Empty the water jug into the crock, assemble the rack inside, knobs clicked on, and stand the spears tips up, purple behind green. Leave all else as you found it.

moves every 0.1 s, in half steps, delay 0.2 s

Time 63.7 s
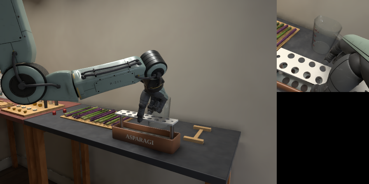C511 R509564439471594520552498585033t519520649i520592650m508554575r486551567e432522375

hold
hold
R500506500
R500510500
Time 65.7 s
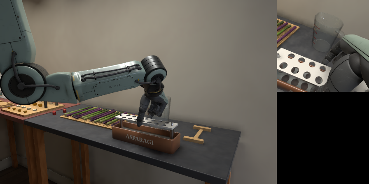C511 R509567439471594520552498585044t519513649i520600650m508553579r487550571e431522375

R502492499m500500507r500499506
R505482496m500499505r500499504
R510472493m500500503r500499502
R508466494500498500500t500502500i500499500
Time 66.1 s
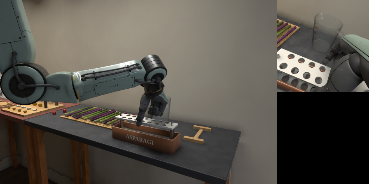C511 R509565439471594520552498585044t519512649i520600650m508553588r487549579e432522375

R495462506499492498500t500506500i500495500r500500501
R475460524499484496500t500509500i500492500
R451468544501476494500t500510500i500490500
R432480559501474494500t500511500i500490500
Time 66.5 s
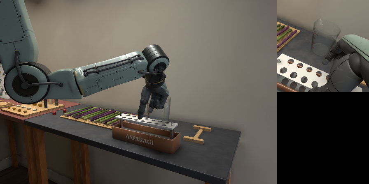C511 R508557440472594518547498588037t519518649i520595650m508553589r487549580e433522376

R419490565501474494500t500510500i500489500
R416496568501476494500t500504500i500494500
R414500569502478496500t500503500i500496500
R413504567502478496500i500496499
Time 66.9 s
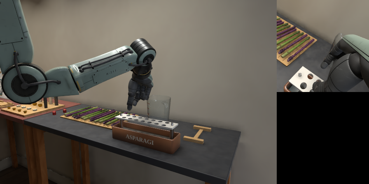C511 R491555454474596512529496596019t519529649i520583650m508553589r487549580e428522377

R413508567502478496500t501507498i502490498m500500498r500500498
R413508567502480496500t500502500i500499500m500500501r500499500
R413508567502480496500m500500501r500500501
R414510565502480496500r500500501
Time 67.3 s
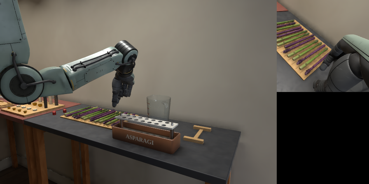C511 R472556469476597508512495599012t520533648i521576649m508553588r487548579e424523378

R412510566503480498500
R412510566503482498500i500501500
R414510565503482498500
R412510563504480495500
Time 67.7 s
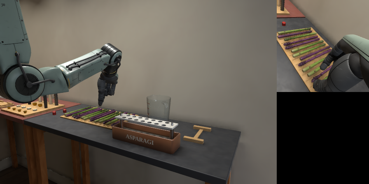C511 R453558483478598505497495600016t519532649i520580650m508553590r487548580e423522381

R411510564504480495500
R411510564502482496500
R411512564502482496500
R410512563505482496500
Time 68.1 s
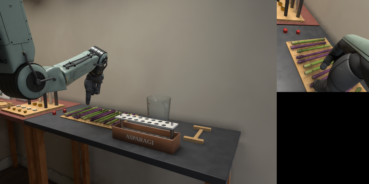C511 R434560497482598502482495598016t519532649i520580650m508553590r487548580e423521388

R410512563505482496500
R411512561504482495500
R411512561504482495500
R408514561504480495500
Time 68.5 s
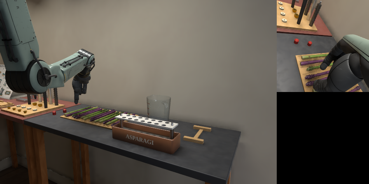C511 R414563510486599501468494594016t519532649i520580650m508553590r487548580e421519398

R408516561504480495500
R410518560502480493500
R410524557502480493500
R414528555504480492500
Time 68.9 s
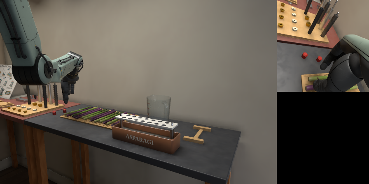C511 R394567523491600500453496588016t519532649i520580650m508553590r487548580e417514413

R426534545505482494500
R442536536504484495500
R462532523504486495500
R478524514503490498500
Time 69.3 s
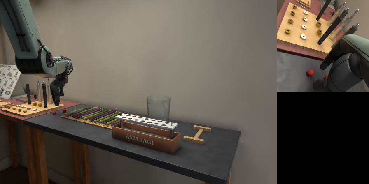C511 R378574533497600501441497581016t519532649i520580650m508553590r487548580e411506427

R492516506502496499500
hold
R500500500
hold
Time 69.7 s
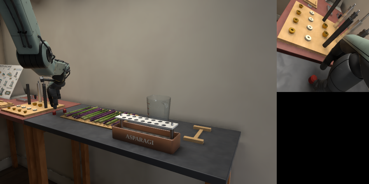C511 R375577535498600501437498578016t519532649i520580650m508553590r487548580e409504430

R500502500
R500514500
R501524502
R501526502
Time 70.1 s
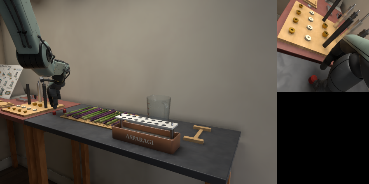C511 R375579535498600502437498578016t519532649i520580650m508553590r487548580e409503431

R500524500
R500520500
R500516500
R500514500
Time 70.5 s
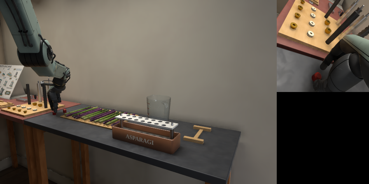C511 R375584535498600501437498578016t519532649i520580650m508553590r487548580e409502433

R500514500
R500508500
hold
hold
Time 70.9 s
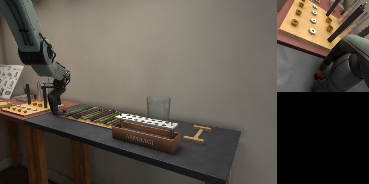C511 R375587536498600502437498578016t519532649i520580650m508553590r487548580e409501434

hold
R500500500t500505500i500496500
Rt500506500i500495500
Rt500506500i500495500
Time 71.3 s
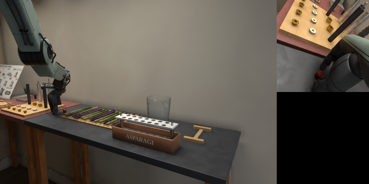C511 R375587535498600502437498578014t519533649i520580650m508553590r487548580e409501434

Rt500505500i501495500
Rt500505500i501495500
Rt500501499i500498499
Rt501512496i502488496m500500498r500500498
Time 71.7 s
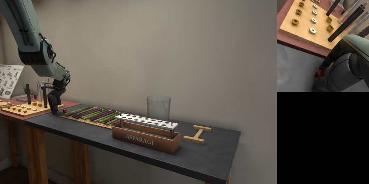C511 R375587536498600502437498578006t519539649i521575651m508553590r487548580e409501434

Rt503524491i504477491m500499496r500500496
Rt503531488i505471488
Rt504530488m500500496r500500496
R500496500i503471487m500500496r500500497
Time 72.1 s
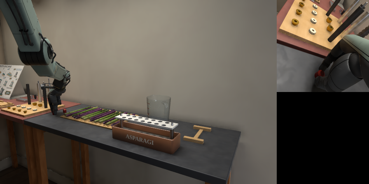C511 R375587536498600502437498578002t519541648i524573650m508552586r487548577e409501434

R500492500t508528489i499471487m500500496r500500497
R500484500t511527489m500500496r500501497
R502478499t511525491i504476491m500500496r500501497
R502476499t508526490i504476490m500500496r500501497
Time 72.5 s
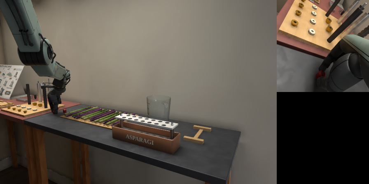C511 R375585536498600502437498578003t517540648i521572650m508552581r487549573e409502433

R500476500t505527490m500500497r500501497
R500480500i505474489m500501498
Rt504528489m500501498r500501498
R500500500500500500500i505473489m500501499r500502499
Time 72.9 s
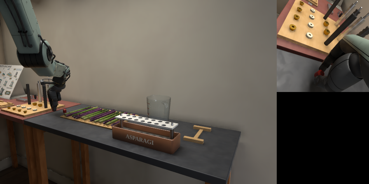C511 R375580536498600502437497578003t521540648i521573650m508553577r487550569e409503431

Rt504529489i503472488m500501499
Rt504529488i501471487
R505492496t506529488
R511476492
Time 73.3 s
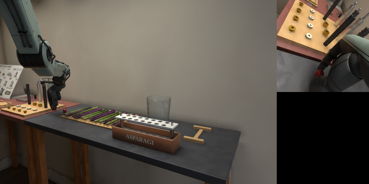C511 R375580536498600502437497578004t520541648i521573650m508554576r487552568e409503431

R527464482500504500500
R546458471498506501500
R562458459500506503500
R576460451498506501500
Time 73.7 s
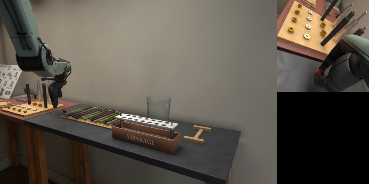C511 R380573532498600502439497579004t521540648i521572650m508554576r487552568e412508424

R584466445498506501500
R587472443498506501500
R587476440497506500500
R587478440497506500500
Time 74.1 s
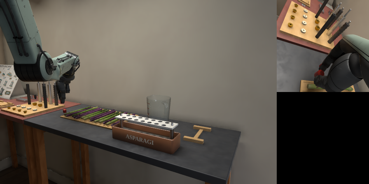C511 R398565520497600503443496582004t521540648i521572650m508554576r487552568e418515411

R586480438497506500500
R586482438497506500500t503530488
R587482440497506500500
R586482438497506500500
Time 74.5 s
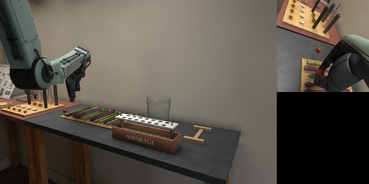C511 R417560507497600503447496585004t521540648i521572650m508554576r487552568e422519399

R586484438496506498500
R586484438496506498500
R586484438497508500500
R586486435499508498500
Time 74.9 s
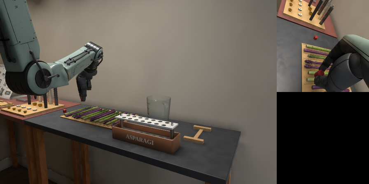C511 R435556493497600502451497587004t521541648i521572650m508554576r487552568e425521391

R586486435499506498500
R585488434499506498500
R586488435499508498500
R586492435496508498500
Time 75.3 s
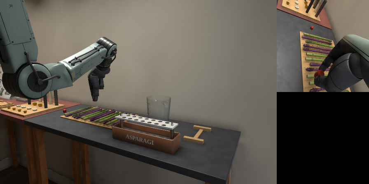C511 R454553479497600503456496590004t521541648i521572650m508554576r487552568e426522385

R585496434496508498500
R584500435499508498500
R576508438499508498500
R565518446499508498500t502529488
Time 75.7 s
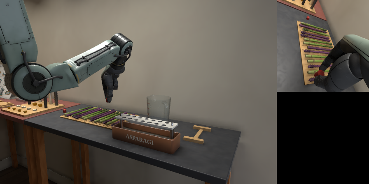C511 R472552464498600503462497592004t521541648i521572650m508554576r487552568e429522382

R548522461499508498500
R530524477
R516518488499502498500
R506508495499502498500
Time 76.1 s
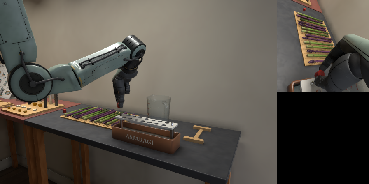C511 R483556455498600503466497594004t520541648i521573650m508554576r487552568e430522380

R502502499
hold
hold
R499506498502500499500
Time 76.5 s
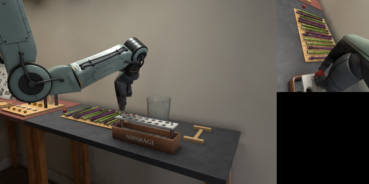C511 R484557455499600503467497594004t520541648i521573650m508554576r487552568e430522380

R498512497503500498500
R498514497503500498500
R498514497
R499516498
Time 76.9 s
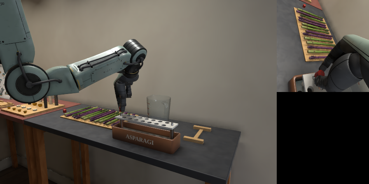C511 R484559454500600504467496594004t520541648i521573650m508554576r487552568e429522379

R500516500
R500514500
R500514500
R500516500
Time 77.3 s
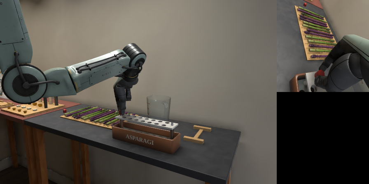C511 R484563454500600504467496594004t520541648i521573650m508554576r487552568e428522378

R500518500
R500522500
R500526500
R500526500
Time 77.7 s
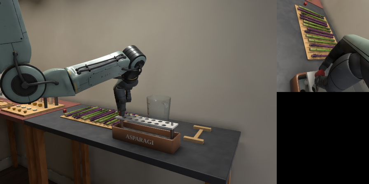C511 R484564454501600505467495594003t520541648i521573650m508554576r487552568e428522378

hold
hold
R500518500
R500510500500500500500
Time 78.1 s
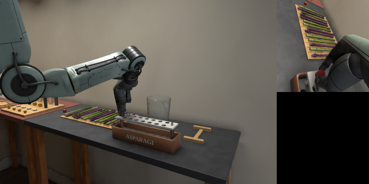C511 R484564454501600505467496594003t520541648i521573650m508554576r487552568e428522378

R500504500
R500498500
R500494500
R500490500
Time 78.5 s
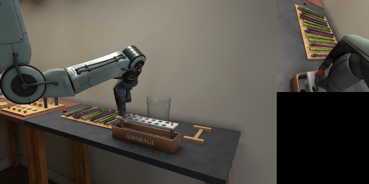C511 R484563454501600505467496594003t520541648i521573650m508554576r487552568e427522378

hold
hold
hold
R500502500
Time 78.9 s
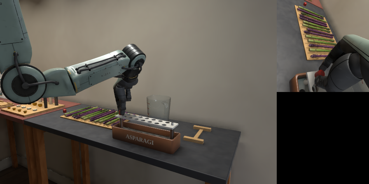C511 R484562454501600505467496594003t520541648i521573650m508554576r487552568e427522378

R500506500
hold
Rt502523492i504478492
R500500500t500508498i501492498
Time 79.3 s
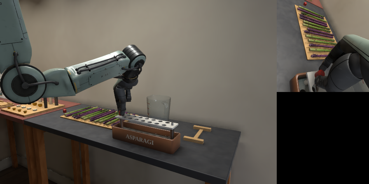C511 R484563454501600505467496594003t520541648i521573650m508554576r487552568e427522378

Rt500499500i499500500
Ri500501500
hold
Rt500500499i500500499
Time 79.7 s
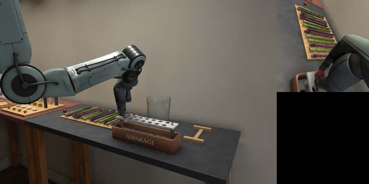C511 R484563454501600505467496594007t520538648i521575650m508554576r487552568e427522378

Rt500498499i499502499
Rt500494500i499505500m500498503r500498503
Ri499505500m500499505r500497507
Ri500503500m500499509r500497508
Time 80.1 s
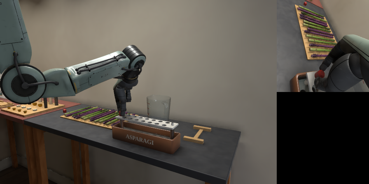C511 R484563454501600505467496594010t520536648i521577650m508554576r487552568e427522378

R500498500t500499501m500500508r500499507
R500492500i500499500r500500505
R500486500m499500503r500500503
R500478500m499500503
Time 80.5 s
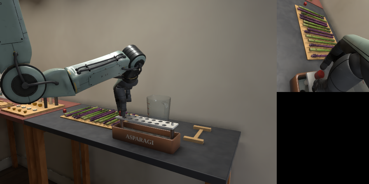C511 R484562454501600505467496594015t519532649i521580650m509552586r487549578e427522378

R500474500
R500474500m500500502
R500480500
R500488500
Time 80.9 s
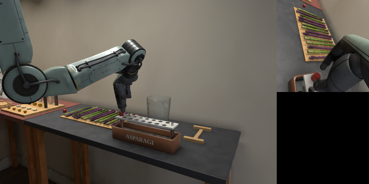C511 R484557454501600505467496594014t519532649i520580650m508552589r487549579e428522379

hold
hold
hold
R493486508498502501500t500499500i500501500
R484472519
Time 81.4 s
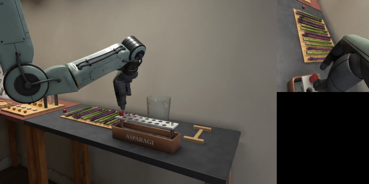C511 R484556454501600505467496594014t519532649i520580650m508552589r487549579e429522379

R468470537498504501500
R450478553498508501500
R436488565498508501500
R428496574498506501500
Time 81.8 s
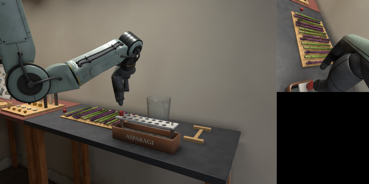C511 R478551460500600503470497595016t519531649i521581650m508552589r487549579e428522380

R425502576500506500500
R426506575501508502500
R426510575501508502500
R426514575501506502500
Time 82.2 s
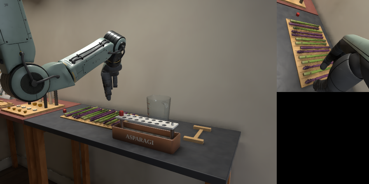C511 R463550476500600501475499597016t519531649i521581650m508552589r487549579e425522383

R423516575501506502500
R423516575503506500500
R424516572503506500500
R424518572501506502500
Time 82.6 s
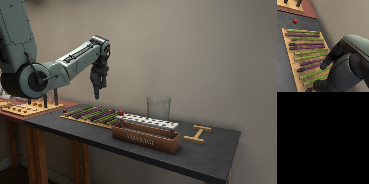C511 R446553492500600501480499598016t519531649i521581650m508552589r487549579e424521389

R424518572503506500500
R424520572503506500500
R424522572501508502500
R424520572503508500500
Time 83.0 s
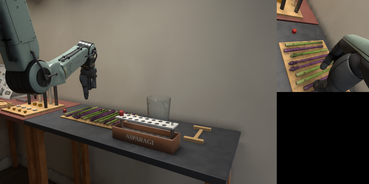C511 R429557508500600501485499599016t519531649i521581650m508552589r487549579e422519398

R423522570503506500500
R422524569503506500500
R423526567503508500500
R424528569503508500500
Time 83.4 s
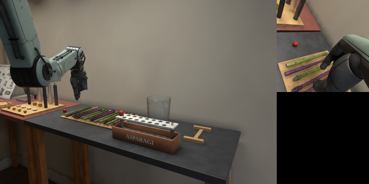C511 R412562524499600501490499599016t519531649i521581650m508552589r487549579e417515410

R426534568503508500500
R430538563503508500500
R440542550502508499500
R454540539502508499500
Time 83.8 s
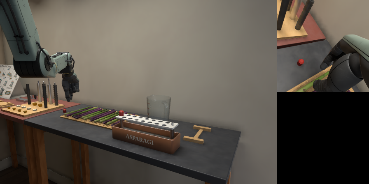C511 R395569539499600501496499600016t519531649i521581650m508552589r487549579e410508425

R472536526503506500500
R484528515
R495516506503502500500
R500504500
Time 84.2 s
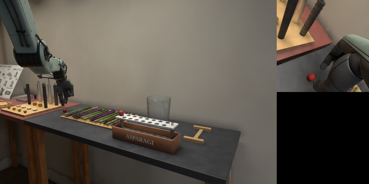C511 R386577547500600501501499600016t519531649i521581650m508552589r487549579e405501433

hold
hold
R503514500
R504526502
